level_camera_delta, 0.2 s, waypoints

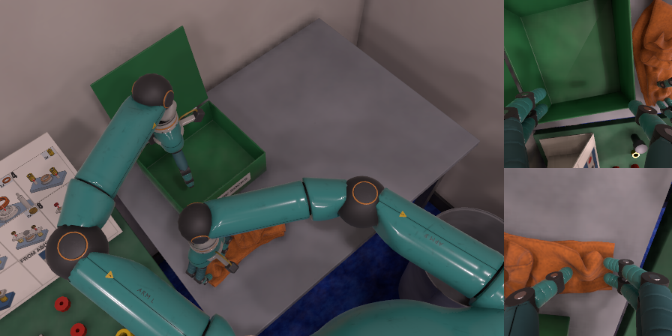R -150 1019 334, -1 100 0, -62 -1 -79, 40, tips 0 -29 145, 12 28 146, -12 28 147. L -219 891 532, 0 100 0, 45 0 -89, 110, tips 0 64 146, 12 -63 147, -12 -63 147. Base. Camera 1042, -5 87 49, 100 6 0

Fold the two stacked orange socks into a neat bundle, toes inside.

R500509500500500500499t500500500i500501500m500500500 L500500500500500500499t500500500i500501500m500499501
